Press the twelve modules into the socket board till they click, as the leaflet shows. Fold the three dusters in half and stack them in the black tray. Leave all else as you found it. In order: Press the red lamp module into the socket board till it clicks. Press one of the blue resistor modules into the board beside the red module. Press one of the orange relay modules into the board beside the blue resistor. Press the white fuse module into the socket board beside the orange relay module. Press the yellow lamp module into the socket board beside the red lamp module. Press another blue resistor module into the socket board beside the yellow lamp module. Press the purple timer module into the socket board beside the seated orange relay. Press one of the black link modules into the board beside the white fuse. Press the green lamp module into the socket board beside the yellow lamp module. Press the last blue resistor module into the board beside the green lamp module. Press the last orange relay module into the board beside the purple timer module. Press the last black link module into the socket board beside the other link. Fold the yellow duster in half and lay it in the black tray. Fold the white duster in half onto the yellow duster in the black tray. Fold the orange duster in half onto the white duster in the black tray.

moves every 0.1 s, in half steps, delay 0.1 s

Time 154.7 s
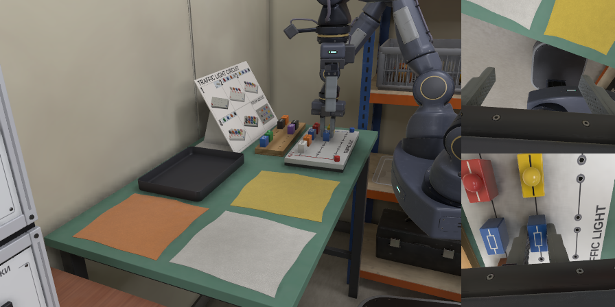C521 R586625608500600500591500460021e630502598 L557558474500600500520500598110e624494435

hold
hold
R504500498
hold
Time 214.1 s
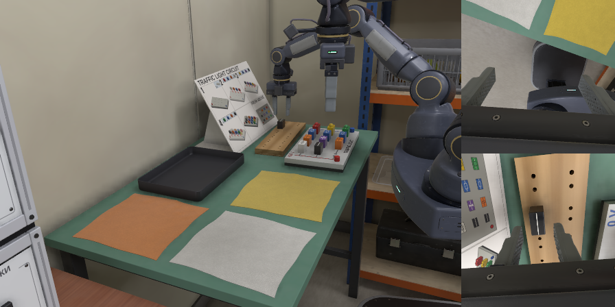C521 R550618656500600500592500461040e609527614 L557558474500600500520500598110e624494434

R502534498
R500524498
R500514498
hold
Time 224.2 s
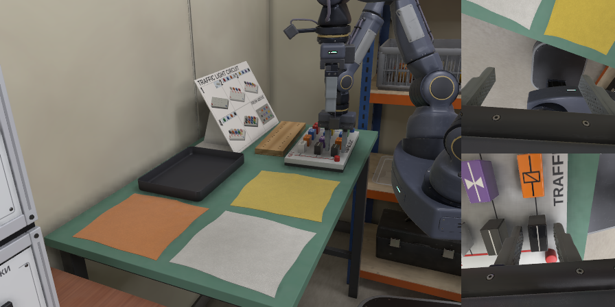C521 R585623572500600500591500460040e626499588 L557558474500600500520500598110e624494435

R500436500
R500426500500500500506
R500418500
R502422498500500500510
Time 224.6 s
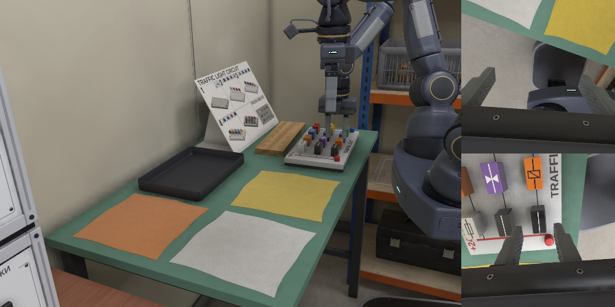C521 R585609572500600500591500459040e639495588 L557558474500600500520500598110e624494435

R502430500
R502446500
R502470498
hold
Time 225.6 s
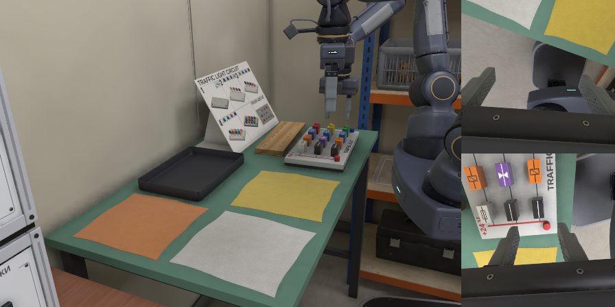C521 R585597572500600500591500459050e648494587 L557558474500600500520500598110e624494434

B512525481
B518537472
B522546465
B525552460
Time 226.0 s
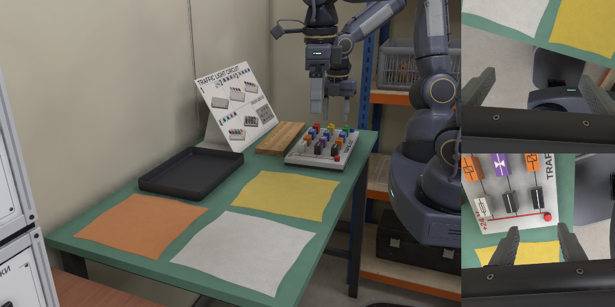C521 R582597566500600500589500454050e646494580 L547558470500600500526500597110e614494428

B527555458
B527556457
B526552460
B522545466
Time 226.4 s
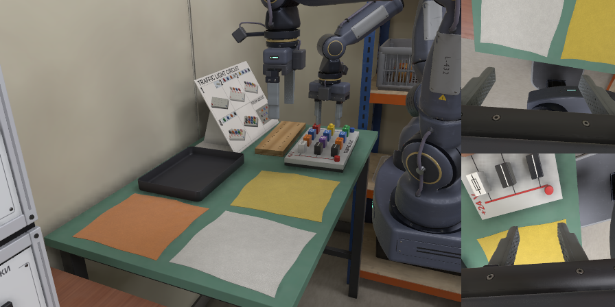C521 R573597555500600500582500443050e639494561 L527558464500600500538500593110e589494414

B517536472
B511524481
B505511492
hold
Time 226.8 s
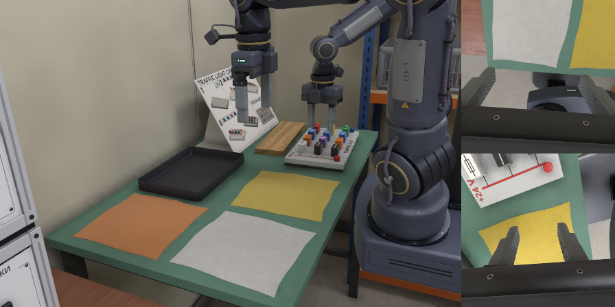C521 R568597549500600500578500438050e633494549 L515558461500600500544500590110e572494407

hold
hold
hold
hold
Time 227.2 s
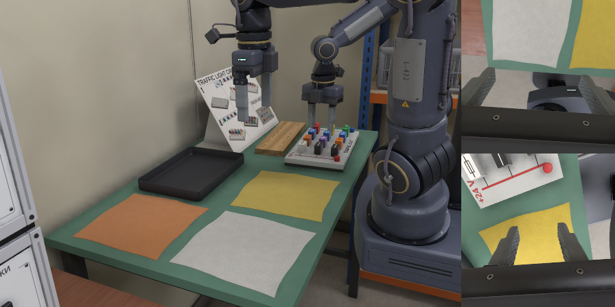C521 R568597549500600500578500437050e633494548 L515558461500600500544500590110e571494406

hold
R500502498 L504504502500504500500
R498504498500498500500 L505510507500508500500
R494506497 L507518513500514500500
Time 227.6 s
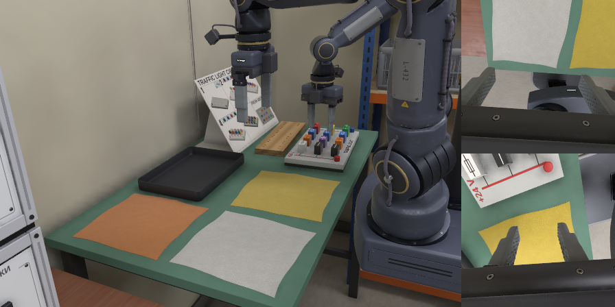C521 R568597549500600500578500438050e632494548 L516558462500600500546500589110e571494407

R492508497500496500500 L510524517500518500500
R490512495500496500500 L512530521500522500500
R488514495500494500503 L511534525500526500492
R484516494500494500500 L513540529500530500500
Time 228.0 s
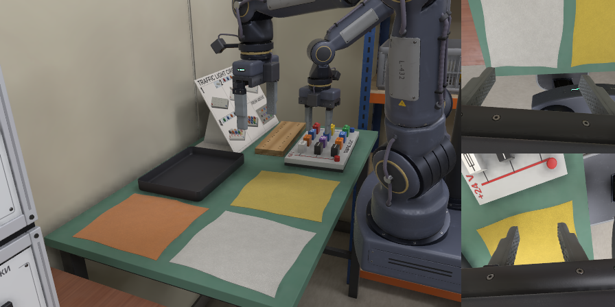C521 R566600548500600500580500440050e629495549 L517564466500600499558500582110e569494408

R484518494500494500500 L515544532502532500486
R485518492500494502500 L515546532502534500500
R483518492500494502500 L517548532500536500488
R482520494500494500500 L515546534500536500500
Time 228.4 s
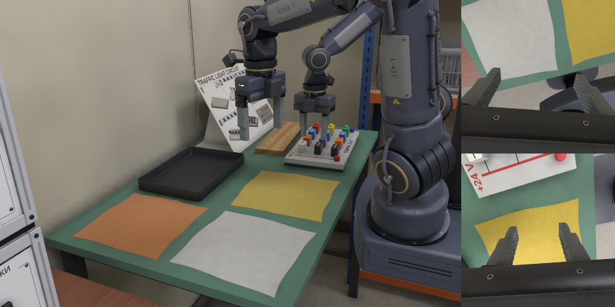C521 R562604547500600500583500444053e623495550 L520574473501600500576500565090e566493413

R482520494500492500503 L514546536502536500493
R482520494500492500500 L517548534502536500500
R484520494500494502500 L517548532500534502494
R484520494500494502500 L515548534500534502500
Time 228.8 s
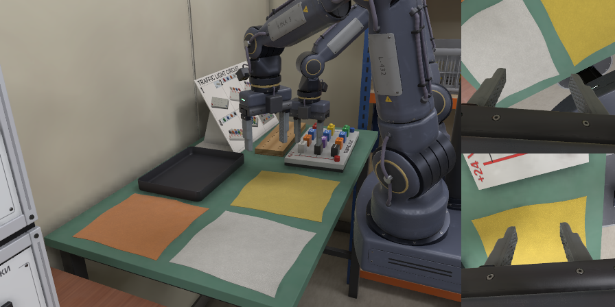C521 R557609546500600500586500448056e615497551 L523585481500600499591500541077e561493421

R486522495500494500500 L514548536502536500494
R486522495500494500500 L515546534502536500500
R486522495500492500503 L515548534500536500493
R488524495500492500500 L515548534500534500500
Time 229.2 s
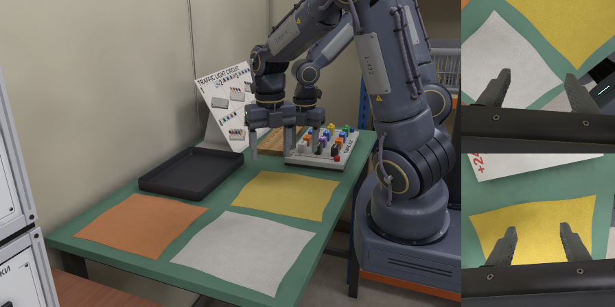C521 R555613545500600500588500452056e610498552 L525594487500600500598500519064e558494427

R490524495500494500504 L515548532500534500496
R492524495500494502500 L513550529502536500500
R492526497500494502500 L513552527502536500500
R494526497502494500500 L512554523500534500500
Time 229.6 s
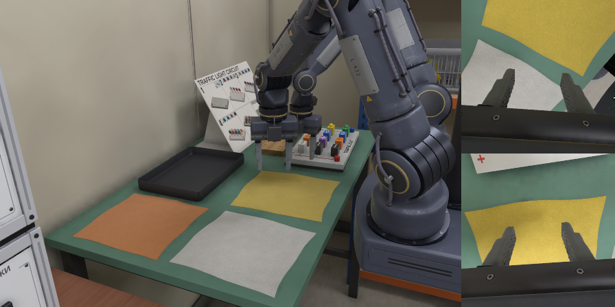C521 R552618545500600500590500456060e604501553 L528605494500600500600500493060e552497437

R496526498502494500500 L510556519500536500500
R496524498500496500500 L507556515500534500500
R498526498 L505556511502534500500
R498524498 L503552506502524500500
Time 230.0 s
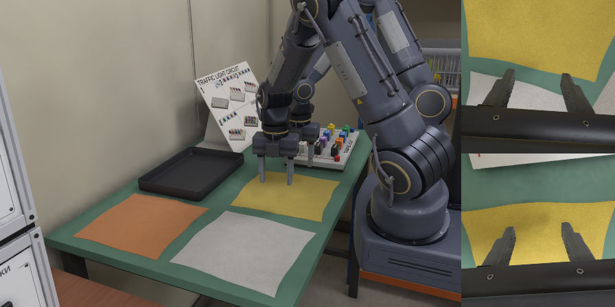C521 R551624544500600500591500459060e599503553 L530617498500600499595499469060e546501446

R500522498 L504548502500514500500
R500518498 L502540500
R502514498 L502532498
R502510498 L502524498
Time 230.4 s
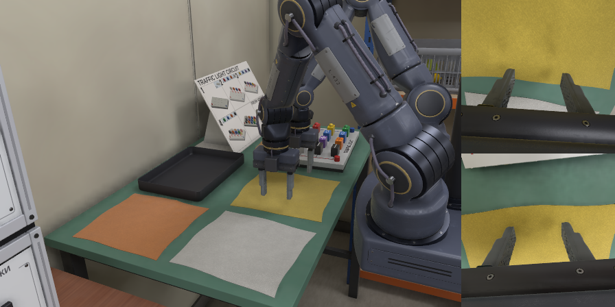C521 R551629544500600500591500459060e594505553 L530627499501600499592499460060e541506452

R502506498 L502518498
hold
R500500500
hold
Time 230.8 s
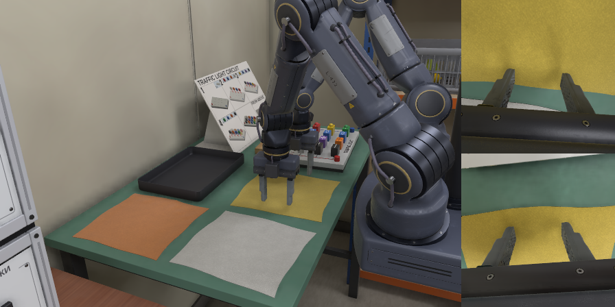C521 R551630544500600500591500459060e593506553 L530630499500600500592499460060e540508455

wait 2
R502502498 L500502500
R502504498 L500506500
R500508498 L500508498
R500508498 L502510498
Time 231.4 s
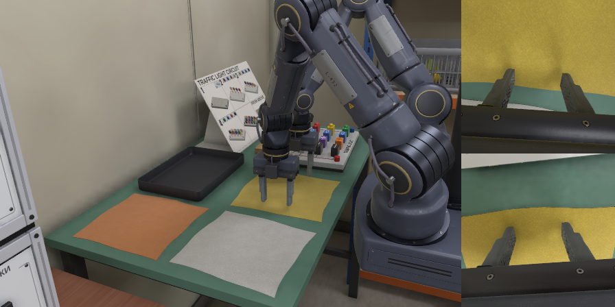C521 R551631544500600500591500459060e592506553 L530631499500600500592499460060e540508455

R502510498 L502510498
R502510500 L502510498
R502508500 L500508498
R500506498 L500506498
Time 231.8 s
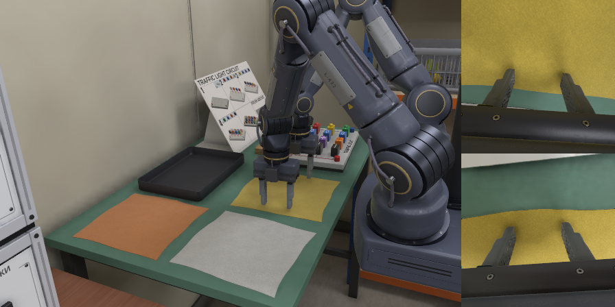C521 R551633544500600500591500459060e590507553 L530633499500600499592499460060e539509457

hold
L502500500
R502498500
hold
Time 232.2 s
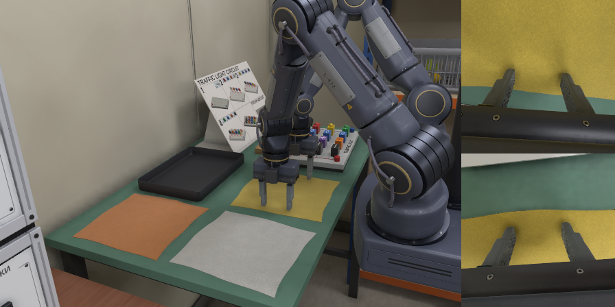C521 R551634544500600500591500459060e590508553 L530634499500600500592499460060e539509457

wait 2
R500502498 L502502498
R500504498 L502504498
R502504498 L500506498
R502504498 L500504498
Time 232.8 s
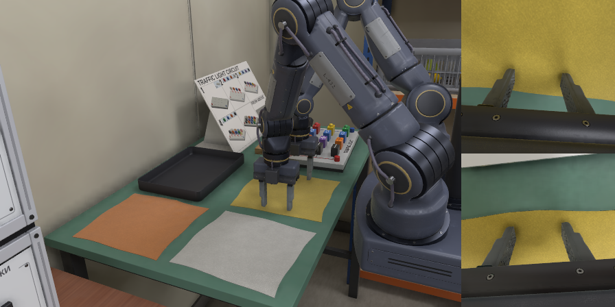C521 R551634544500600500591500459060e589508553 L530634499500600500592499460060e539510458

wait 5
L502502498
R500502500
L502504498
R500504500
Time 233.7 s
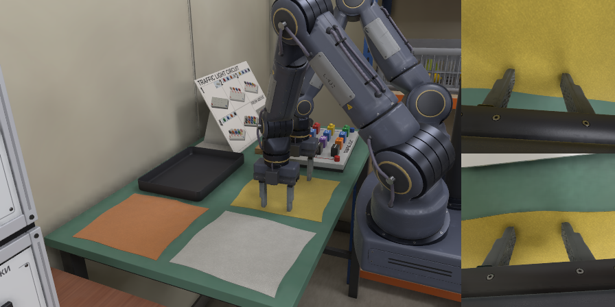C521 R551635544500600500591500459060e589508553 L530635499500600500592500460059e538510458

L500504498500500500500
hold
hold
R500504500500500500494 L502504498500500500494
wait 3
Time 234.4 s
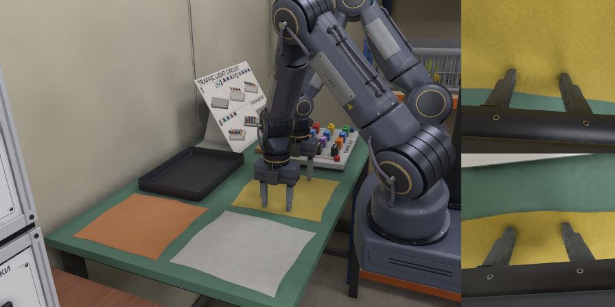C521 R551635544500600500591500459054e588508553 L530635499500600500592500460054e539510458

R502504498
hold
R502504498500500502493 L500504498500500500493
hold
R502504500500500500500
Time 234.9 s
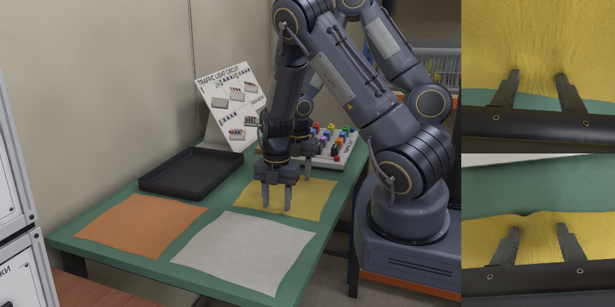C521 R551635544500600500591500459048e589508553 L530635499500600500591500460048e539510458

hold
R502504500500500500494 L502504498500500498494
hold
L502504498500500500500
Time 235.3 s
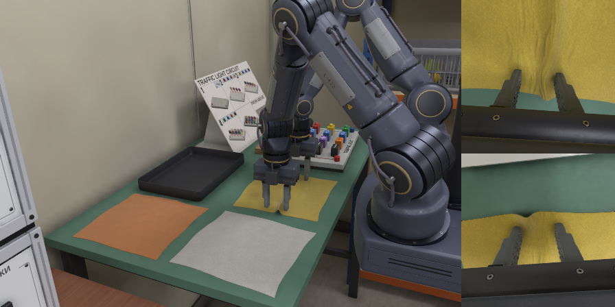C521 R551635544500600500591500459042e588508553 L530635499500600500591500460042e538510458

hold
hold
R500504500500500500493 L502504498500500498493
hold
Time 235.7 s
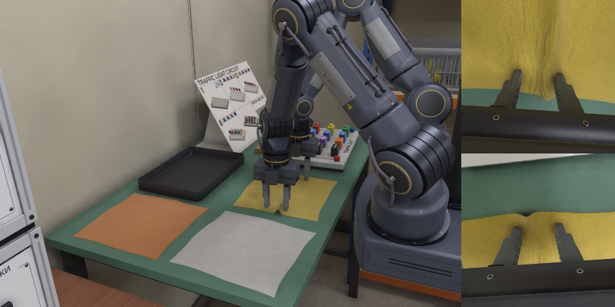C521 R551635544500600500591500459042e589508553 L530635499500600500591500460042e539510458

hold
R502504498500500502494 L502504498500500500494
hold
hold
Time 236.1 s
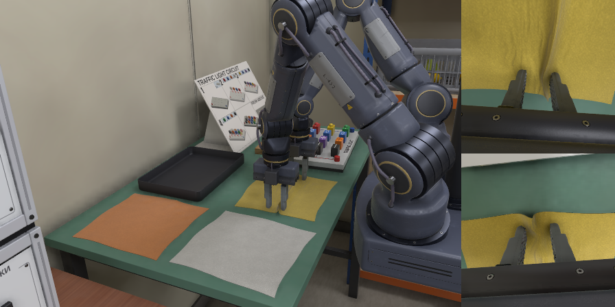C521 R551635544500600500591500459030e589508553 L530635499500600500591500459030e538510458

hold
R502504500500500500494 L502504498500500500493
hold
R500504500
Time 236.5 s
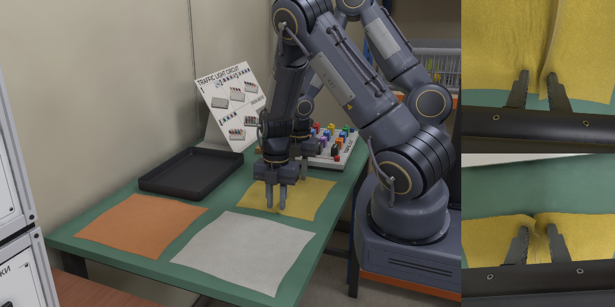C521 R551635544500600500591500459025e589508553 L530635499500600500591500459023e538510458

hold
R500504500500500500493 L502504496500500498494
hold
L502504498
hold
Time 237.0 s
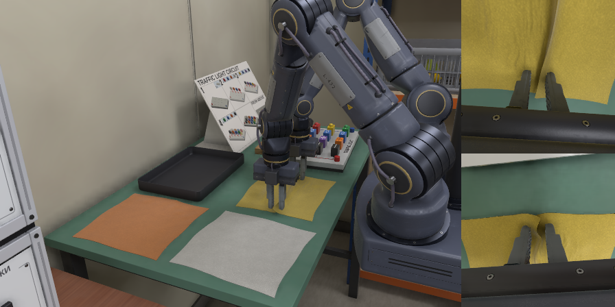C521 R551635544500600500591500459018e589508553 L530635499500600500591500459018e538510458

R500504500500500502493 L502504498500500500493
hold
R502504500500500500500
hold
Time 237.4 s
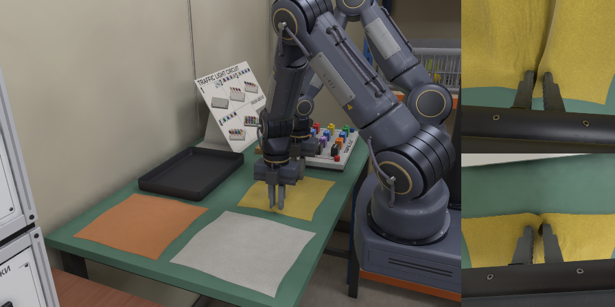C521 R551635544500600500591500460012e589508553 L530635499500600500591500459012e538510458

R502504500500500500496 L500504498500500500496
hold
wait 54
R502496500 L498496498
R502486500e513496507 L498488498
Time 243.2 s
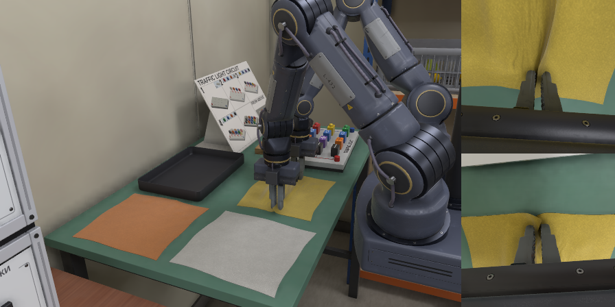C521 R551635544500600500592500460008e589508553 L530635499501600500591499459007e538510458

R502476500500500500495 L500476498500500500495
R504468498 L502466500
R502460498 L502458500
R500452498 L502452500
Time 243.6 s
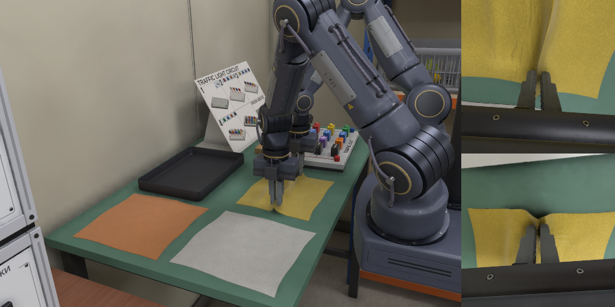C521 R551631544500600500592500460006e593506554 L530631499501600500591499459006e539508455

R502444498 L502444498
R502438498 L500438498
R500432498 L502432498
R500428500 L502430500
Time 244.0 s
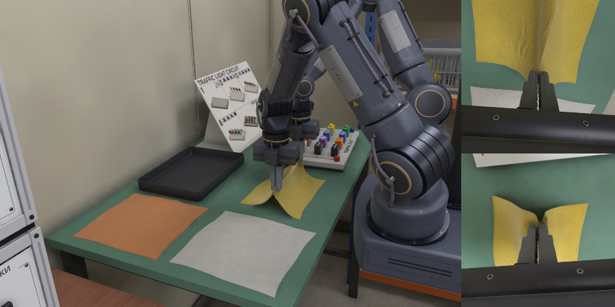C521 R551619544500600500592500460002e602502553 L530619499500600500591500459002e543503447

R500424500 L500424500
R500426500 L500426500
R492428503 L492428503
R483432508 L481432508500500502500
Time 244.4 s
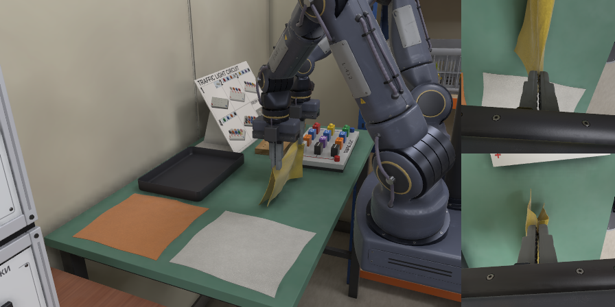C521 R551602544500600500592500460002e614497551 L530602499500600500591500459002e549498438

R464446516502500502500 L464444516502500504500
R449462525503500506500 L449464525503500506500
R437480530505502511500 L436482532503500508500
R434494532507502513500 L432494533505500513500
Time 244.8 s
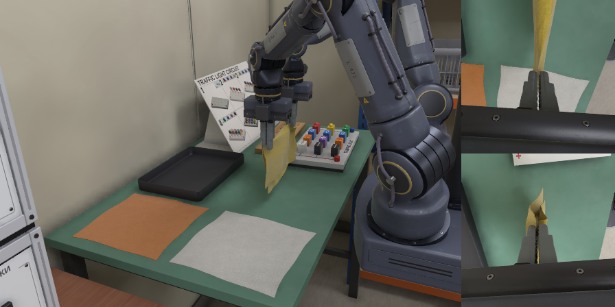C521 R542592549497600501591503460002e612497551 L521592503497600501591503459002e548499438

R432500533507500515500 L430498533507500515500e487510529
R432500533507500515500 L430500533509502515500
R434500534507502515500e467516513 L432500533507502515500
R432500533506502517500 L430500533506500517500
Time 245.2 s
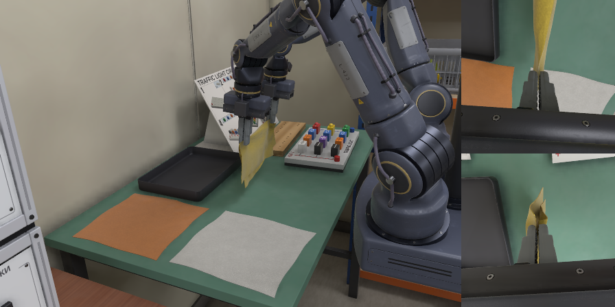C521 R529592555489599505591512459002e606499552 L508592510489599505590512459002e546501443

R432500533506500517500 L430500535508500517500
R432500533509500515500 L430500535508502517500
R432498533509502515500 L430500533507502515500
R432498531507502515500 L430500533507500515500
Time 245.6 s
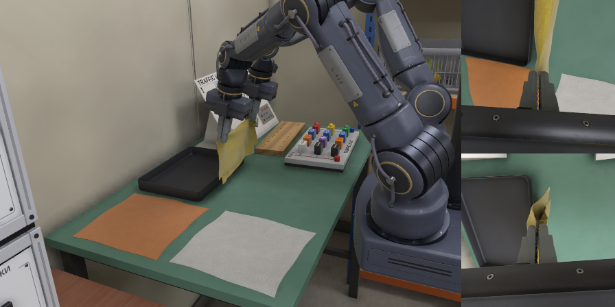C521 R513592563478597510588525459002e597504554 L491592519477597511588525459002e540506450

R430498533506500517500 L430498533509500515500
R432500533508500517500 L432498533508502517500
R432498533508502517500 L430498533506502517500
R432498533509502515500 L430498535507500515500
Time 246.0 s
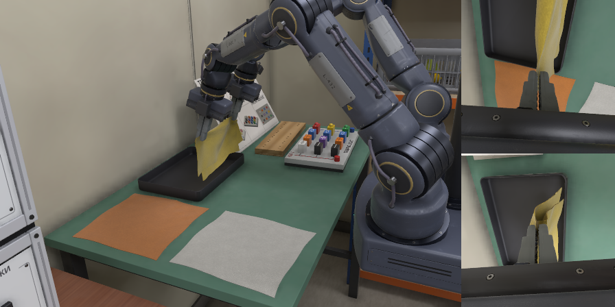C521 R500592570469594514585534460002e591507554 L478592525469594515585534460002e537509454

R432498533507500515500 L430498535509500515500
R432498533507500515500 L430500533508502517500
R436498532507502515500 L434498532507502515500
R441498528507502515500e465534508 L441498530507500513500
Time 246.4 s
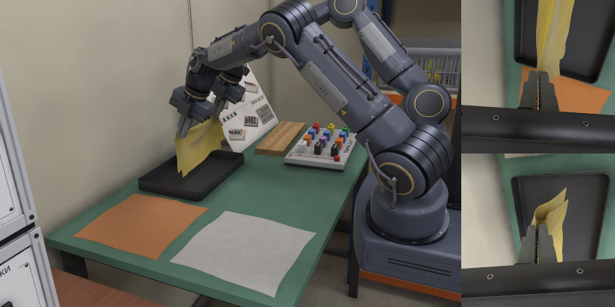C521 R484593578459589520580546462002e581515555 L462593533458589520580546461002e531518462

R447498525507500513500e469534509 L447498527507500513500
R456498522507500511500 L454498521505500513500
R462496518505500511500 L462496516505500511500
R468496515503500508500 L468496515505502509500
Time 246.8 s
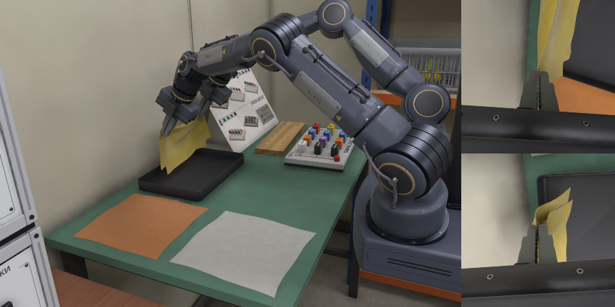C521 R474593583453585523576553463002e576520556 L452593538452585523576553463002e528523466

R477498510503500506500 L477498512
R483498506 L483498508502500504500
R492498503502500504500 L492500503
hold
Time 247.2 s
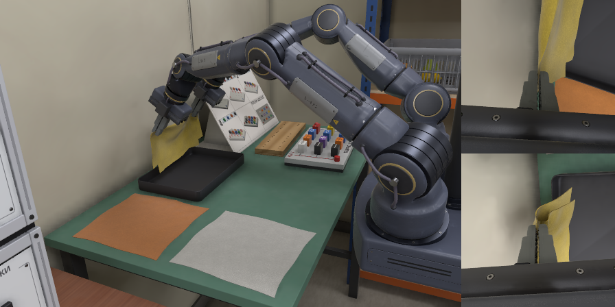C521 R468592586449582525574557464002e573523556 L446593541449582525574557464002e526528468

L502498498
hold
hold
hold
